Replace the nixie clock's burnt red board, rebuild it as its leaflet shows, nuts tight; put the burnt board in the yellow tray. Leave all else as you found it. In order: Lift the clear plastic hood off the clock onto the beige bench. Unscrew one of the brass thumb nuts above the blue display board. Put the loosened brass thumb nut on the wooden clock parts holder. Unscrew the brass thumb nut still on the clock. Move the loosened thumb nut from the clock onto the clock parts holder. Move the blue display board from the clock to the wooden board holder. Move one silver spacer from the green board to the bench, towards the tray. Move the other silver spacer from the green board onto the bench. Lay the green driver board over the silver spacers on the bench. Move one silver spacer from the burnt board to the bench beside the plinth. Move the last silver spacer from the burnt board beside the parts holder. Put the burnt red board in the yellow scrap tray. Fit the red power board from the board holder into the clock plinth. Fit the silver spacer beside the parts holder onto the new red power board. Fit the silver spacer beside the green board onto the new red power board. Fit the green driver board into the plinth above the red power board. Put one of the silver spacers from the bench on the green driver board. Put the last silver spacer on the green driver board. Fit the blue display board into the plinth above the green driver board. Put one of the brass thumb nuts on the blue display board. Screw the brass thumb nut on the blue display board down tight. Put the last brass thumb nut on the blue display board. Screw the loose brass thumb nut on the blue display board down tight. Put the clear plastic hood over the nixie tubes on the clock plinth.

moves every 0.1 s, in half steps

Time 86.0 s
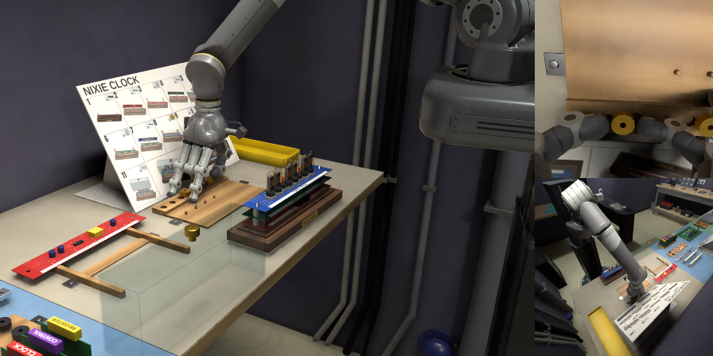C521 R469632577499600498451498413029t500472657i530602674m500524659r470602674e536491567

Rm500501500
R502500498
R502482498r500504497
R502462498r500503498
R500450498i500504498r500507496
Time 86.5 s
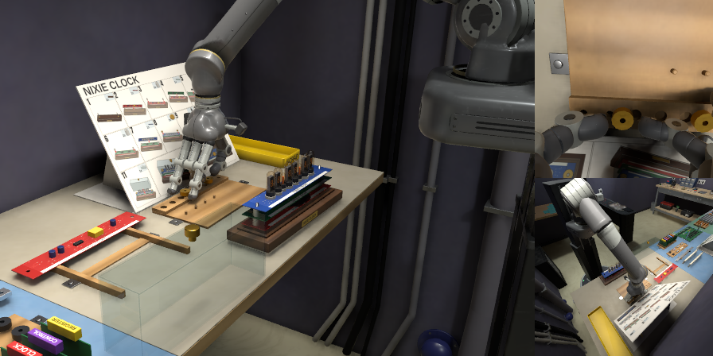C521 R469629576500600499451499413030t500472657i530603673m500525660r470602674e537487566

R500454500i500512492r500515490
R500474500m500501500r500512492
R500492500i500509494r500513490
Ri500510492r500510492
Ri500509493r500509493
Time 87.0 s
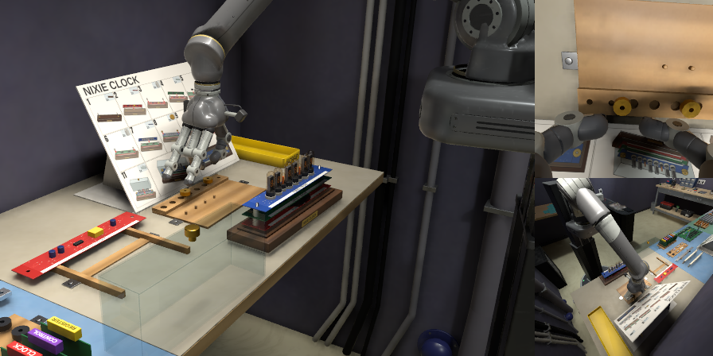C521 R469621576500600500451500413031t500472657i530617663m500526660r470619662e538483565

Rt500500501i500505496m500500501r500503497
Rt500493508i500499500m500507507r500497502
Rt500475519i500487510m500527518r500486510
Rt500452520i500476515m500549519r500484511
Rt500450511i500481511m500553509r500480511
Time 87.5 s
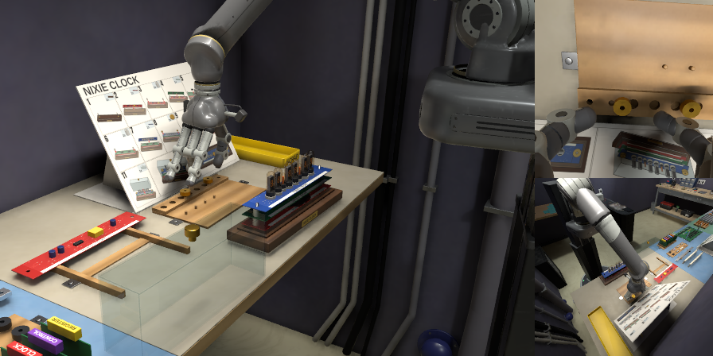C521 R469621576500600500451500413083t500448676i530606671m500554678r470605672e538483565

Rt500463501i500489505r500490505
Rt500478496i500498500m500517497
Ri500503497r500503497
Ri500505496r500505496
R504496498500502500500t500502499i500497497m500496500r500498497
